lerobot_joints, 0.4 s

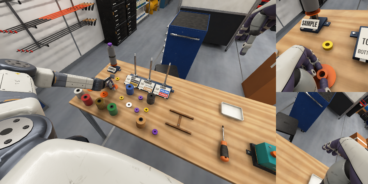R joints 99 32 -66 91 -113 98 -127, 610 -135 455, 0 0 -100, 100 0 0, 96, tips 15 -12 123, 21 106 124, 4 106 125, -13 107 122, -28 104 102. L joints 69 69 -112 91 13 -29 133, 558 445 -1, 29 -31 -91, -74 -67 0, 9, tips 18 -29 106, 18 -63 108, 6 -43 72, -10 -40 64, -21 -39 57. Torso joints 819. Base. Head 25 51. Camera 119 32 645, 57 27 -78, 43 -90 0
{"right_j1.pos": 99.4, "right_j2.pos": 32.2, "right_j3.pos": -66.3, "right_j4.pos": 91.3, "right_j5.pos": -113.1, "right_j6.pos": 98.0, "right_j7.pos": -127.4, "right_grip.pos": 100, "right_thumb_x.pos": 14.9, "right_thumb_y.pos": -12.0, "right_thumb_z.pos": 123.1, "right_index_x.pos": 21.1, "right_index_y.pos": 105.6, "right_index_z.pos": 124.2, "right_middle_x.pos": 3.9, "right_middle_y.pos": 106.3, "right_middle_z.pos": 125.3, "right_ring_x.pos": -12.6, "right_ring_y.pos": 106.7, "right_ring_z.pos": 121.6, "right_little_x.pos": -28.2, "right_little_y.pos": 104.4, "right_little_z.pos": 102.2, "left_j1.pos": 69.1, "left_j2.pos": 69.4, "left_j3.pos": -112.3, "left_j4.pos": 91.0, "left_j5.pos": 12.7, "left_j6.pos": -29.0, "left_j7.pos": 132.7, "left_grip.pos": 9, "left_thumb_x.pos": 17.9, "left_thumb_y.pos": -29.1, "left_thumb_z.pos": 106.1, "left_index_x.pos": 17.8, "left_index_y.pos": -62.6, "left_index_z.pos": 107.6, "left_middle_x.pos": 6.4, "left_middle_y.pos": -43.5, "left_middle_z.pos": 71.7, "left_ring_x.pos": -9.6, "left_ring_y.pos": -40.1, "left_ring_z.pos": 63.7, "left_little_x.pos": -21.0, "left_little_y.pos": -39.0, "left_little_z.pos": 57.3, "t1.pos": 818.8, "forward.pos": 0.0, "left.pos": 0.0, "turn_left.pos": 0.0, "pan.pos": 25.3, "tilt.pos": 50.9}

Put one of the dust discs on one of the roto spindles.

{"right_j1.pos": 99.4, "right_j2.pos": 32.3, "right_j3.pos": -66.3, "right_j4.pos": 91.4, "right_j5.pos": -113.1, "right_j6.pos": 98.0, "right_j7.pos": -127.4, "right_grip.pos": 100, "right_thumb_x.pos": 14.9, "right_thumb_y.pos": -12.0, "right_thumb_z.pos": 123.1, "right_index_x.pos": 21.1, "right_index_y.pos": 105.6, "right_index_z.pos": 124.2, "right_middle_x.pos": 3.9, "right_middle_y.pos": 106.3, "right_middle_z.pos": 125.3, "right_ring_x.pos": -12.6, "right_ring_y.pos": 106.7, "right_ring_z.pos": 121.6, "right_little_x.pos": -28.2, "right_little_y.pos": 104.3, "right_little_z.pos": 102.2, "left_j1.pos": 72.1, "left_j2.pos": 70.5, "left_j3.pos": -113.0, "left_j4.pos": 92.8, "left_j5.pos": 16.5, "left_j6.pos": -29.5, "left_j7.pos": 128.5, "left_grip.pos": 0, "left_thumb_x.pos": 18.0, "left_thumb_y.pos": -31.2, "left_thumb_z.pos": 105.3, "left_index_x.pos": 18.8, "left_index_y.pos": -57.6, "left_index_z.pos": 106.7, "left_middle_x.pos": 6.5, "left_middle_y.pos": -43.5, "left_middle_z.pos": 66.9, "left_ring_x.pos": -9.6, "left_ring_y.pos": -40.3, "left_ring_z.pos": 58.9, "left_little_x.pos": -20.8, "left_little_y.pos": -39.8, "left_little_z.pos": 53.6, "t1.pos": 818.8, "forward.pos": 0.0, "left.pos": 0.0, "turn_left.pos": 0.0, "pan.pos": 25.3, "tilt.pos": 50.9}
